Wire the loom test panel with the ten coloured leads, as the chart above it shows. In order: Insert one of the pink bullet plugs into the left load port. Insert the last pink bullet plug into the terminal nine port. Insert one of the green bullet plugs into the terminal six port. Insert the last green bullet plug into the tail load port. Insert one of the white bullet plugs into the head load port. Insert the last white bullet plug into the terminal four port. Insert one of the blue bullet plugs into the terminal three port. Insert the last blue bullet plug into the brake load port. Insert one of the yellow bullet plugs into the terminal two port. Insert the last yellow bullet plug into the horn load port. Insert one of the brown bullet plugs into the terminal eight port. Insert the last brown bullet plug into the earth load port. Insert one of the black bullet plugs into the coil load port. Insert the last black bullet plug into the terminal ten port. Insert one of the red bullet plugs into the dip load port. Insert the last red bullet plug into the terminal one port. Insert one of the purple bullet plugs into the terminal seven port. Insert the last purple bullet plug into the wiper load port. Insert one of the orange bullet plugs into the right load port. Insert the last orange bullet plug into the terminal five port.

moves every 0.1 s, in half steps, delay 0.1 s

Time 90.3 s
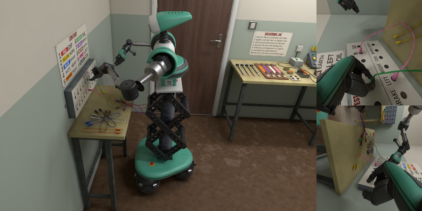C531 R419699740429567477531500405010t515529624i515565626m506544574r490540566l478539560e525664781 L389690645423564499500499400000t515464624i516442625m507455562r490457556l478458551e467659548

L492498499t502486495i502513495m500500501
Lt502484494i503515494
Lt502481493i503518492
Lt502478492i504521491
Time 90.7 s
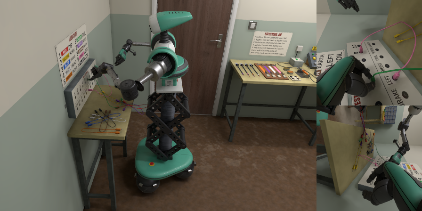C531 R419699740429567477531500405010t515529624i515565626m506544574r490540566l478539560e525664781 L388689646423564500500499400000t515464624i516442625m507455563r490457556l478458551e466659549

Lt502476490i504523490
Lt503473488i505525488
hold
Lt502474488
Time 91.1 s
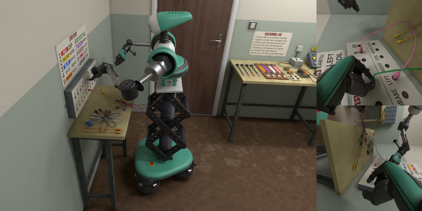C531 R419699740429567477531500405010t515529624i515565626m506544574r490540566l478539560e525664781 L388689646423564500500499400000t516463624i517442625m507455563r490457556l478458551e466659549

hold
hold
L493502497t503473488i505526487
L491502496i505527487
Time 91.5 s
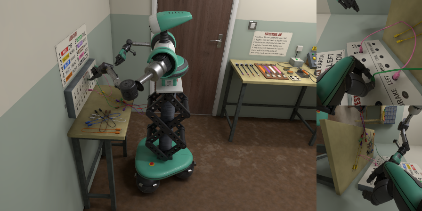C531 R419699740429567477531500405010t515529624i515565626m506544574r490540566l478539560e525664781 L388689646423564500500499400000t515463624i516442625m507455563r490457556l478458551e466659549

L490502498500500511500
L494502500500500522500
L494502498501500526500
L493502497500502528500
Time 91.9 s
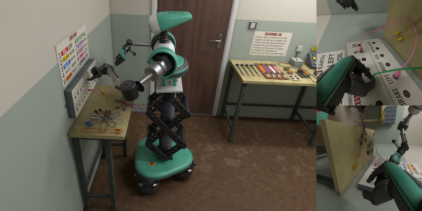C531 R419699740429567477531500405010t515529624i515565626m506544574r490540566l478539560e525664781 L387689645419558500500500400000t515463624i517442625m507455563r490457556l478458551e467661549

L489502496500502528500
L482504495500502528500
L476504495499500519500
L472502496
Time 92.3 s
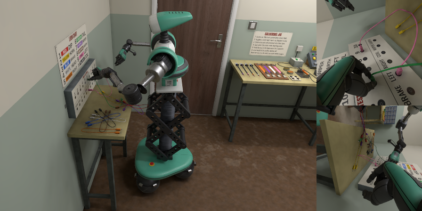C531 R419699740429567477531500405010t515529624i515565626m506544574r490540566l478539560e525664781 L387689645409542502498500400000t516463624i517443625m507455563r490457556l478458551e471666548

L474502496
L474502494
hold
hold
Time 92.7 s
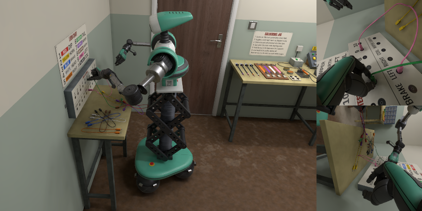C531 R420699740429567477531500405010t515529624i515565626m506544574r490540566l478539560e525664781 L385689645408539502498500400000t516463624i517443625m507455563r490457556l478458551e471666548

hold
hold
hold
hold
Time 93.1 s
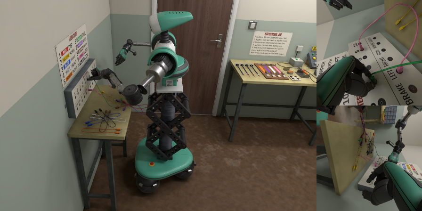C531 R420699740429567477531500405010t515529624i515565626m506544574r490540566l478539560e525664781 L385689645408539502498500400000t516463624i517443625m507455563r490457556l478458551e471666548

hold
hold
hold
hold
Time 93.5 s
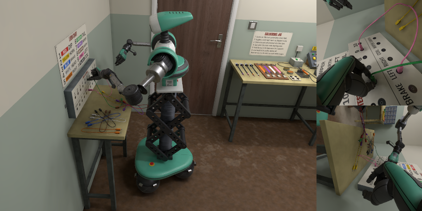C531 R420699740429567477531500405010t515529624i515565626m506544574r490540566l478539560e525664781 L385689645408539502498500400000t516463624i517443625m507455563r490457556l478458551e471666548

hold
hold
L481504493t501481493i502518493
L489504494t500496499i500504499
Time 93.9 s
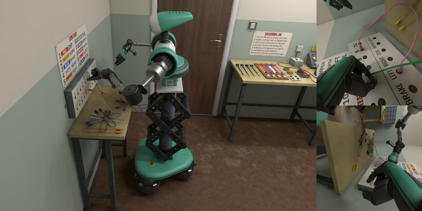C531 R420698740429567477531500405010t515529624i515565626m506544574r490540566l478539560e525664781 L385689645408539502498500400000t516463624i517443625m507455563r490457556l478458551e471666548

L496502494t500501500i501500500e502494494
L504502495t501502500i501499500
L521498495t501502500i501499500
L542496497t501503500i500499499
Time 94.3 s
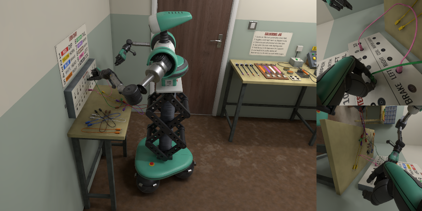C531 R419699740429567477531500405010t515529624i515565626m506544574r490540566l478539560e525664781 L385690645408539501499499400002t515465624i517440626m507455563r490457556l478458551e471666547

L563494498497506497500t500505500i500497499m500501503r500501502l500501501
L575500501495512492500t500505500i499496499m500501507r500504504l501502505
L575506505492520488500t499504500i498497500m500502507r500501505l500502504
L568516507487526484500m499501507r500501503l501502504
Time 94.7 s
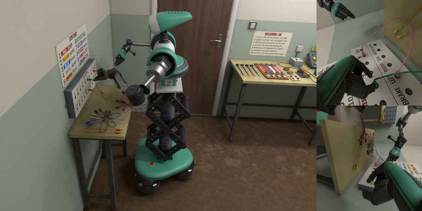C531 R419699740429567477531500405010t515529624i515565626m506544574r490540566l478539560e525664781 L397689644409541504495498400008t516469624i517437625m507456566r490458558l478459552e476664543

L558522509481532482500m499500502r500499504l500501504
L553528514476536480500m500500502l501501504
L547534516474538479500m500500502r500499503
L544536519472542479500m500500502r500500502
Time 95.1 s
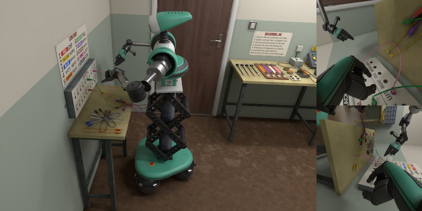C531 R419699740429567477531500405010t515529624i515565626m506544574r490540566l478539560e525664781 L411694647417553517472486405010t515471624i515435625m506457571r490459563l478461558e477655540

L544540519475546482500m500500502l500500501
L544544519480548486500m500499501r500501501
L543546516492550488500m500499501r500501501
L543546516502550488500
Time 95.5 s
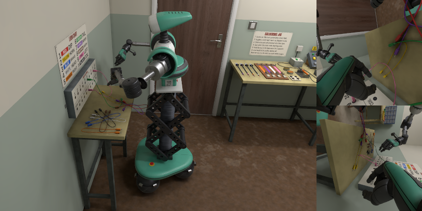C531 R419699740429567477531500405010t515529624i515565626m506544574r490540566l478539560e525664781 L421704651432567531441476423010t515471624i515435625m507457574r490459565l479461559e470652543

L541546516509550486500r500501501
L536544514513548488500
L531544514516542487500
L527546513513538488500
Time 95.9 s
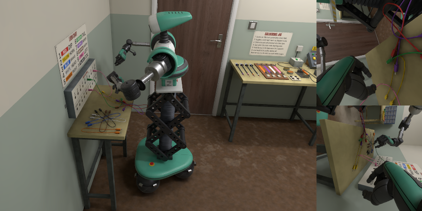C531 R419699740429567477531500405010t515529624i515565626m506544574r490540566l478539560e525664781 L431714656454570555416485448010t515471624i515435625m507456574r490460566l478461559e469658546

L525548512511534489500e482532530
L522550510508528490500
L516552508505522491500
L511552506503516493500
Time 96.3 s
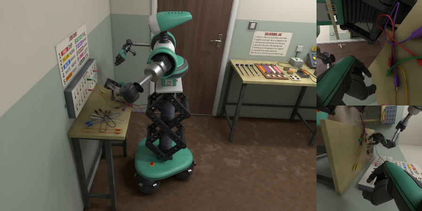C531 R419699740429567477531500405010t515529624i515565626m506544574r490540566l478539560e525664781 L437724659476568570405496470010t515471624i515435625m507456574r490460566l478461559e466666552

L506542502
L502532501500502500500
L500516500
L500506500
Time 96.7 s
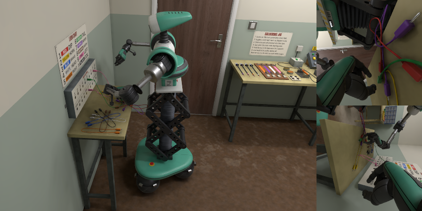C531 R419699740429567477531500405010t515529624i515565626m506544574r490540566l478539560e525664781 L439733660483567572403500477010t515471624i515435625m507456574r490460566l478461559e465671556

hold
hold
L498508499500496500500
L496518499500494500500
L496522499
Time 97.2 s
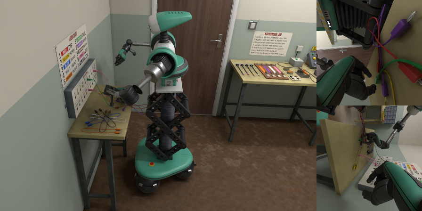C531 R419699740429567477531500405010t515529624i515565626m506544574r490540566l478539560e525664781 L439735660482567572403500476010t515471624i515435625m507456574r490460566l478461559e465672556

L498518499
L500514500
L500510500
L500508500t502501501
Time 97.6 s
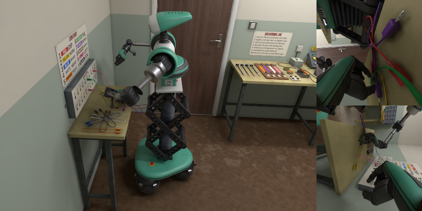C531 R419699740429567477531500405010t515529624i515565626m506544574r490540566l478539560e525664781 L438739660481567572403500475010t513471624i515435625m507456574r490460566l478461559e466674557

Lt503501501
Lt504501501
Lt504498501i500501501
Lt503495500i500503500
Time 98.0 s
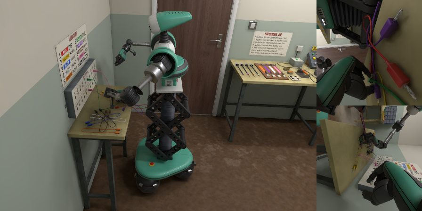C531 R419699740429567477531500405010t515529624i515565626m506544574r490540566l478539560e525664781 L438739660481567572403500475009t512470624i515435625m507456574r490460566l478461559e466674557

Lt503495500i501504500
hold
Lt504490497i502510497m500500499r500500499l500499499
Lt504480493i503520493m500500497r500500497l501499498
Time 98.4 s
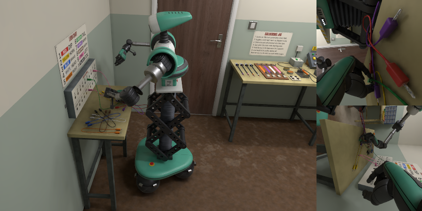C531 R419699740429567477531500405010t515529624i515565626m506544574r490540566l478539560e525664781 L438740660481567572403500475005t513466624i516437625m506456574r490460566l478461559e466674557

Lt505474488i505527488l501499497
Lt503476490m500500497r500500497
Lm500500497r500500497l500500498
Lm500500497r500500497l500500498
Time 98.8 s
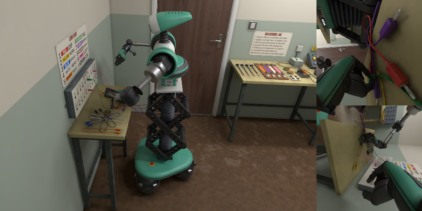C531 R419699740429567477531500405010t515529624i515565626m506544574r490540566l478539560e525664781 L438740660481567572403500475000t514462623i516441624m507456571r490460563l479460557e466674557

Lm500500497r500500497l500500498
Lm500500497r500500497l500499498
hold
L501498498m500500497r500499498l500499498
L501482498e496486494
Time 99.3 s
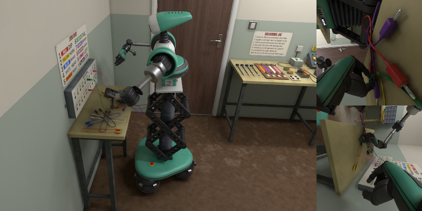C531 R419699740429567477531500405010t515529624i515565626m506544574r490540566l478539560e525664781 L438740660481567572403500475000t514462623i516441624m507456567r490460559l479459554e466674557

L498462499500498500500t502480492i504521491m500500497r500499498l500499498e496478488
L494442500502490501500t501488496i503514495l500499498e502472477
L490428498502482501500t500492497i502510497m500499498r499499499
L484412496502474501500t500491497i500512496
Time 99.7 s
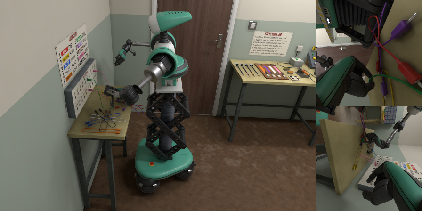C531 R419699740429567477531500405010t515529624i515565626m506544574r490540566l478539560e525665781 L437733659479567571404500472000t514462623i517441625m507456564r491459557l478458551e466670555

L478402496504468501500t500491497i500510496r499498499
L476400495504464501500t501490497i502512496
L476404495504462501500i502512496e520450465
L475408493504462501500t501486495i502514495
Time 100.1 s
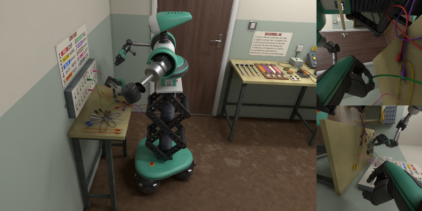C531 R419699740429567477531500405010t515529624i515565626m506544574r490540566l478539560e525665781 L432713658463566566413499451000t514463624i516441625m507455562r490457556l478458551e470662547

L476416489504464501500t501483494i502517494
L477432483504464501500t501491497i502510497
L475448476504462501500
L474468467502462501500
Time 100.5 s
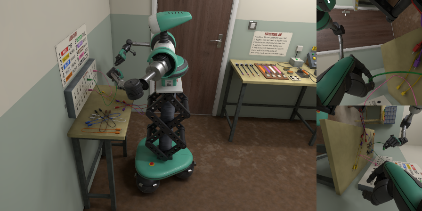C531 R419699740429567477531500405010t515529624i515565626m506544574r490540566l478539560e525665781 L426695655445564554430500429000t514463623i516441625m507455562r490457556l478458551e474653541

L473484458500462500500t500491497
L472504449500462500500t500490497i501512496
L473522441500464500500
L473540432499464497500
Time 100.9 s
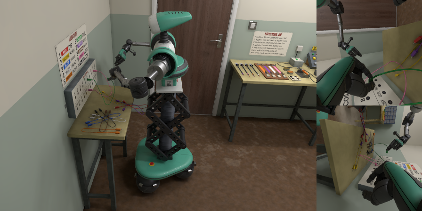C531 R419699740429567477531500405010t515529624i515565626m506544574r490540566l478539560e525665781 L420691646432563537453500412000t514463624i516441625m507455562r490457556l478458551e482648536

L470552427499462497500
L466558425499462497500
L459556427499464497500t500487496i502513496
L446550434499468497500
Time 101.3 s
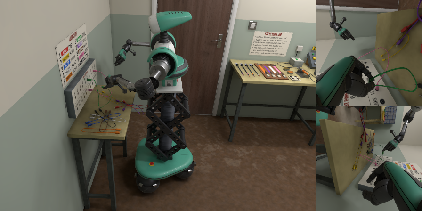C531 R419699740429567477531500405010t515529624i515565626m506544574r490540566l478539560e525665781 L413701630426565517478500402001t514463624i516441625m507455562r490457556l478458551e490648532

L433542447498474499500
L430526471498484499500t501488496
L434510492t501486495i503516494e459506517
L449502500t502483493i504519492e465500514
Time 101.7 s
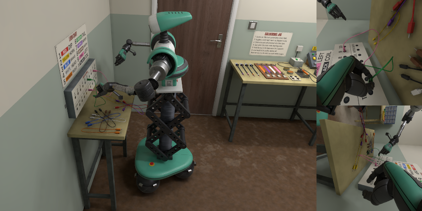C531 R419699740429567477531500405010t515529624i515565626m506544574r490540566l478539560e525665781 L400710618425566503497500400000t513463624i516441625m507455562r490457556l478458551e488651534

L463500501t501485494i503517493e472498513
L483500500t501488496i501514495
Lt501490497i500511496
hold
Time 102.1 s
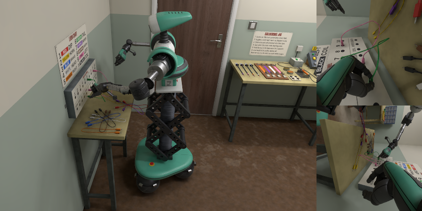C531 R419699740429567477531500405010t515529624i515565626m506544574r490540566l478539560e525664781 L392711618425566502497499400000t513463624i516441625m507455562r490457556l478458551e482651536

hold
hold
L499500502
hold
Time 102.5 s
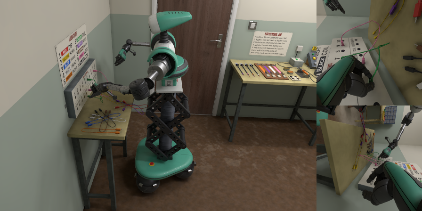C531 R419699740429567477531500405010t515529624i515565626m506544574r490540566l478539560e525664781 L392711618425566502497499400000t513463624i516441625m507455562r490457556l478458551e482651536

hold
hold
hold
hold
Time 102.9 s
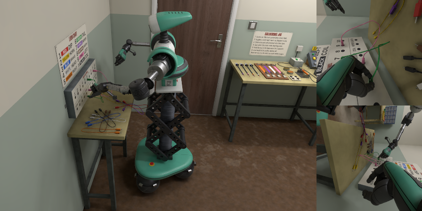C531 R419699740429567477531500405010t515529624i515565626m506544574r490540566l478539560e525664781 L392711618425566502497499400000t513463624i516441625m507455562r490457556l478458551e482651536

hold
hold
L504504501499492508500
L504506501501486515500e522542500
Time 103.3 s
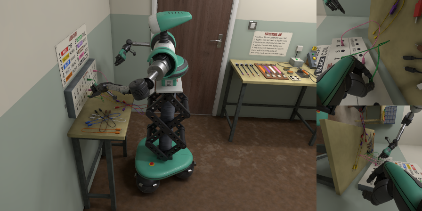C531 R419699740429567477531500405010t515529624i515565626m506544574r490540566l478539560e525664781 L392711618425566502497499400000t513463624i516441625m507455562r490457556l478458551e482651536

L504506501499482519500t502486495i502513495
L504506501498480521500t502488496i502512496
L500502500499486515500t502485494i502515494
L496500499500494506500t502482493i503518492
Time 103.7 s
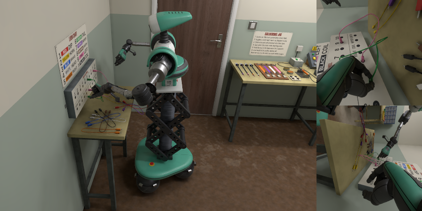C531 R419699740429567477531500405010t515529624i515565626m506544574r490540566l478539560e525664781 L392712619419558493508499400000t513463624i516441625m507455562r490457556l478458551e486661537

L494498500t501488496i502512495
L491500501t501490497i502511496
L489500500
L489500500
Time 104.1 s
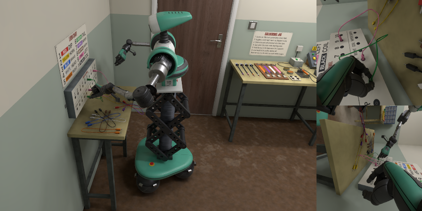C531 R419699740429567477531500405010t515529624i515565626m506544574r490540566l478539560e525664781 L391712618416554490512500401000t514463624i516441625m507455562r490457556l478458551e486663537

L494498500
hold
Lt501488496i502512496
hold
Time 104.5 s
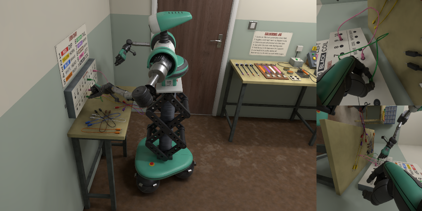C531 R419699740429567477531500405010t515529624i515565626m506544574r490540566l478539560e525664781 L390712618416554490512500401000t514463624i516441625m507455562r490457556l478458551e486663538

Lt500489496i501511496
Li501511496
Lt501488496i502512496
L498502499t501487495i502514495
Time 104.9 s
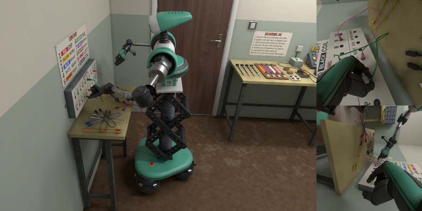C531 R419699740429567477531500405010t515529624i515565626m506544574r490540566l478539560e525664781 L390712618416554490512500401000t514463624i516441625m507455562r490457556l478458551e486663538

L498506499t501489496i502511496
L498506499t501488496i502512496
L494504498t501489497i502511496
L494500500
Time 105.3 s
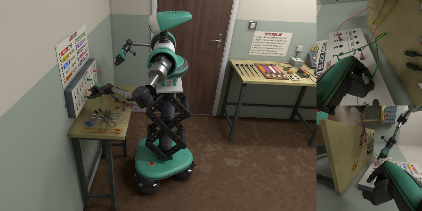C531 R419699740429567477531500405010t515529624i515565626m506544574r490540566l478539560e525664781 L390713618416554490512500401000t514463623i516441625m507455562r490457556l478458551e486663538

Lt500487496i502513495
L496498500t500483494i502516494
Lt501480492i503518493
Lt501478491i503521491
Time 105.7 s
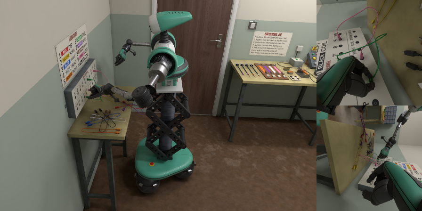C531 R419699740429567477531500405010t515529624i515565626m506544574r490540566l478539560e525664781 L389713618416554490512500401000t514464624i516442624m507455562r490457556l478458551e485663538

Lt502474489i504524489
L504500501
L513502501t509485494i493514493
L513500499t512495500i496508497
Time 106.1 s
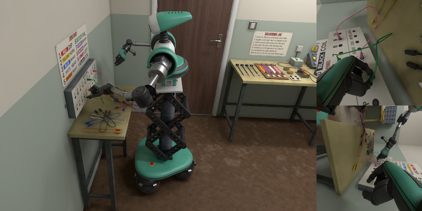C531 R419699740429567477531500405010t515529624i515565626m506544574r490540566l478539560e525664781 L389713618416554490512500401000t503455620i522446624m507455562r490457556l478458551e485663538

L511498500t514496500i498508497
Lt514493500
Lt509489497
hold
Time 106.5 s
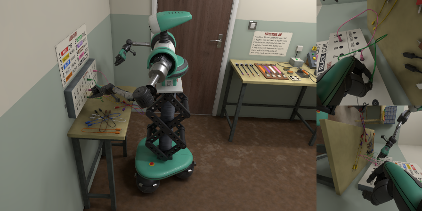C531 R419699740429567477531500405010t515529624i515565626m506544574r490540566l478539560e525664781 L391713618416554490512500401000t509462623i517443625m507455562r490457556l478458551e487663537

Lt503486495
hold
Lt502487496
L499496502501498498500
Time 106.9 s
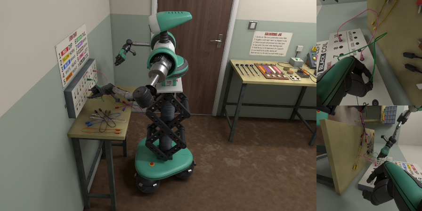C531 R419699740429567477531500405010t515529624i515565626m506544574r490540566l478539560e525664781 L391713618416554490512500401000t508462623i517442625m507455562r490457556l478458551e487663537

L497494503500496496500
L495494502
L491496501500498500500
L489500500
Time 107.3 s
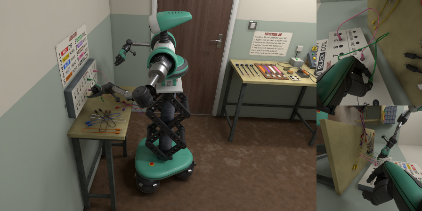C531 R419699740429567477531500405010t515529624i515565626m506544574r490540566l478539560e525664781 L391712619418555488514499401000t506461623i517443625m507455562r490457556l478458551e486663538

L489500500
Lt503486495i502514494
Lt502483493i502517493
L492500499t503480492i502519492
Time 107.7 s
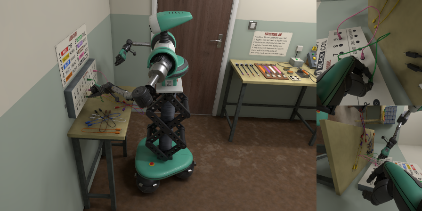C531 R419699740429567477531500405010t515529624i515565626m506544574r490540566l478539560e525664781 L390712619418555488514500401000t506462623i517443625m507455562r490457556l478458551e485663538

Lt506479491i503520491
Lt518478492i504519491
Lt519482495i503514493
Lt519491500i501505498
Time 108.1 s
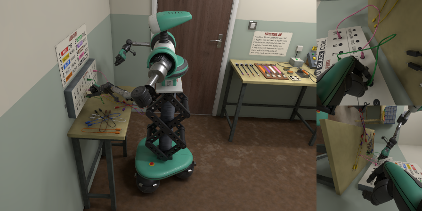C531 R419699740429567477531500405010t515529624i515565626m506544574r490540566l478539560e525664781 L389712619417555488514500401000t497456619i517452622m507455562r490457556l478458551e484663538

Lt518494501i500502499
Lt518493500
hold
Lt516487498i501509497
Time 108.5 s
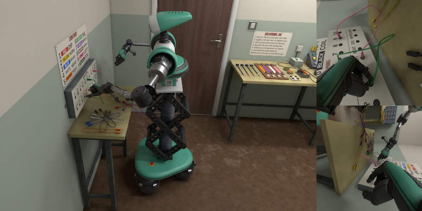C531 R419699740429567477531500405010t515529624i515565626m506544574r490540566l478539560e525664781 L389712619418555488514500401000t499460621i517449623m507455562r490457556l478458551e485663538

Lt516482495i502512495
Lt516479494i503515494
Lt516477492i503515492
Lt515479493
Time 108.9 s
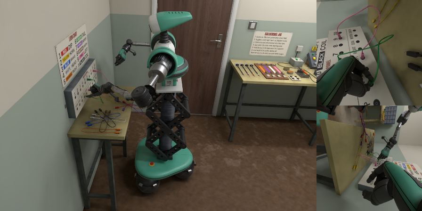C531 R419699740429567477531500405010t515529624i515565626m506544574r490540566l478539560e525664781 L389712619417555488514500401000t501460622i519449624m507455562r490457556l478458551e485663538

Lt513491498i496508496
Lt516494500i499505498
hold
Lt518489499i501508497
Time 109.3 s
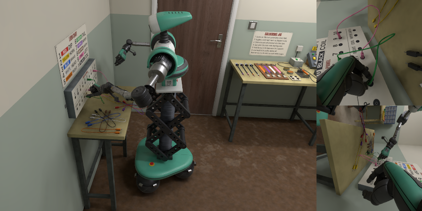C531 R419699740429567477531500405010t515529624i515565626m506544574r490540566l478539560e525664781 L389712619418555488514500401000t498456620i518450623m507455562r490457556l478458551e484663538

Lt518486497i502511495
Lt518483495i502514494
Lt518480494i502516492
Lt517488498i500509496
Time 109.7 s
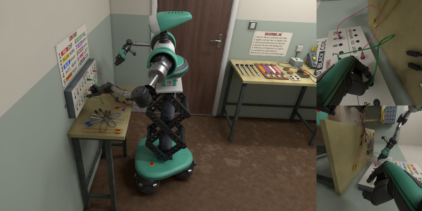C531 R419699740429567477531500405010t515529624i515565626m506544574r490540566l478539560e525664781 L389712619417555488514500401000t499456620i519451623m507455562r490457556l478458551e485663538

Lt516493500i498505498
Li499505498
Lt517491499
Lt518487498i501509496
